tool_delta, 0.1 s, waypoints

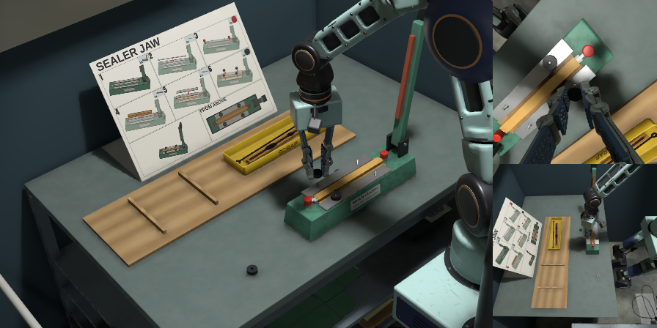R 72 1035 1302, 0 100 0, -98 0 -17, 19. Base. Camera 1151, -5 61 79, 100 8 0

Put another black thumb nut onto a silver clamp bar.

R500500514500500501491 B500500500
